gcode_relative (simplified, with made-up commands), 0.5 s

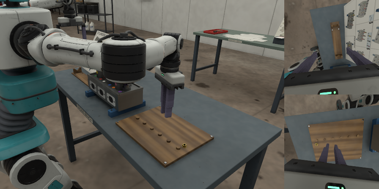R 377 -450 105, 0 1 -100, 39 92 0, 22. L 443 324 215, 0 0 -100, 99 -15 0, 128. Base. Camera -178 -865 504, 65 63 -43, 70 -71 1

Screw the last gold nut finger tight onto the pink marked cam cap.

T1 G91 G1 X-4.7 Y-87.1 Z-51.6 A0.4 B0.0 C20.6 S22.5
